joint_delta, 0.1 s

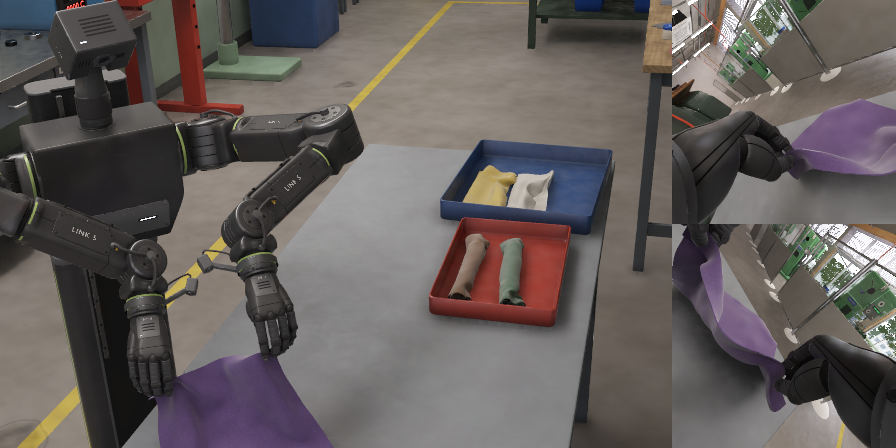R joints 115 16 -128 108 58 -68 117, 551 -54 910, 13 -4 -99, 96 -25 14, 0, tips 13 40 102, 19 47 105, 3 44 104, -11 42 103, -23 43 92. L joints 106 35 -109 100 56 -55 72, 619 98 968, 17 -2 -99, -97 15 -17, 0, tips 14 -37 103, 18 -49 105, 3 -47 105, -11 -43 102, -24 -45 92. Torso joints 659. Base. Camera 1785 -311 1757, -82 38 -43, 44 90 -5

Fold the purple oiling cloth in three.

R527528500500505524454500t502509496i499490496m500499499r500500500l500500500 L501505500497506508488500t501489495i499509497m500503498r500500500l500500500 B500500500
